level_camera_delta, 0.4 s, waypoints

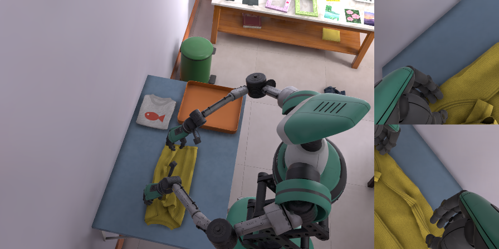R 12 1597 1004, 8 100 1, -99 8 -14, 18, tips 15 30 124, 21 63 125, 4 63 125, -13 64 122, -27 65 109. L -81 1672 780, 14 99 -2, 97 -14 -19, 18, tips 15 -30 125, 21 -63 125, 4 -64 125, -12 -64 122, -28 -66 109. Base. Camera 1705, 3 81 58, 100 -4 0

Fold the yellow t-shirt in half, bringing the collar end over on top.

R500499500500499500501t500499500i500501501m500500500r500500500l500500500 L500498500t500500500i500500500m500500499r500500500l500500500 B500500500
